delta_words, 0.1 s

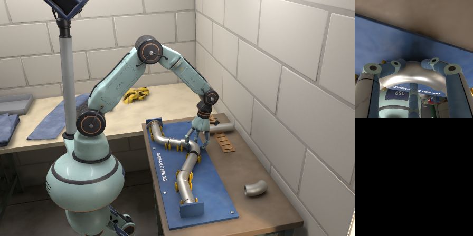R 53 820 1296, -25 96 -11, -1 -11 -99, 42, tips 0 -25 145, 21 13 145, -33 18 146. Base. Camera 861, -2 46 89, 100 4 0

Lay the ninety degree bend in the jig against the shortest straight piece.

R down 7 tipaway 0 close 15t499505499i485503495m528487488
